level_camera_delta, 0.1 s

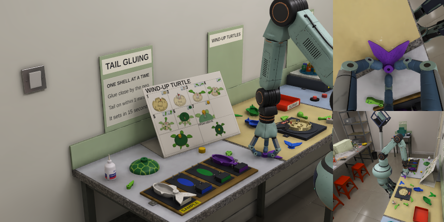R 377 818 1690, 0 100 0, -30 0 -96, 30, tips 0 -23 133, 20 11 133, -20 12 132. Base. Camera 823, -1 34 94, 100 3 0

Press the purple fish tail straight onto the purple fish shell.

R500501500500500500500t500500500i501500500m500500500 B500500500
